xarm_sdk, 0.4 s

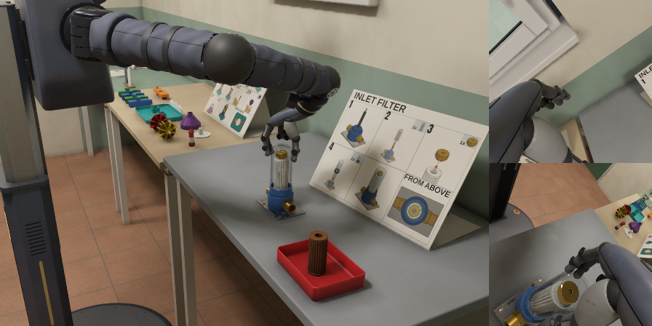R 466 -340 154, 0 0 -100, -36 93 0, 59, tips 15 10 125, 24 83 126, 6 84 125, -10 40 66, -22 39 59. L 554 -94 595, 0 0 -100, -100 0 0, 96, tips 15 12 123, 21 -106 124, 4 -106 125, -13 -107 122, -28 -104 102. Camera -172 -1296 595, 45 81 -38, 87 -49 -1
right.set_servo_cartesian([465.8, -340.1, 153.9, 180.0, 0.2, -158.8])
right.set_gripper_position(521)
right.move_thumb(15.5, 9.7, 124.6)
right.move_index(23.7, 83.4, 125.5)
right.move_middle(6.2, 83.6, 125.4)
right.move_ring(-9.7, 40.4, 65.9)
right.move_little(-21.6, 38.7, 59.1)
left.set_servo_cartesian([554.4, -93.7, 595.2, -179.9, 0.0, -90.0])
left.set_gripper_position(850)
left.move_thumb(15.0, 12.0, 123.1)
left.move_index(21.1, -105.7, 124.2)
left.move_middle(4.0, -106.2, 125.3)
left.move_ring(-12.6, -106.9, 121.5)
left.move_little(-28.2, -104.4, 102.2)

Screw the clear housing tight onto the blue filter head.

right.set_servo_cartesian([466.2, -339.7, 153.8, 180.0, 0.2, -119.9])
right.set_gripper_position(443)
right.move_thumb(15.5, 13.7, 124.6)
right.move_index(23.7, 78.4, 125.5)
right.move_middle(6.3, 78.6, 125.4)
right.move_ring(-9.8, 40.4, 66.1)
right.move_little(-21.3, 38.9, 58.3)
left.set_servo_cartesian([554.1, -93.4, 595.3, -180.0, 0.0, -90.0])
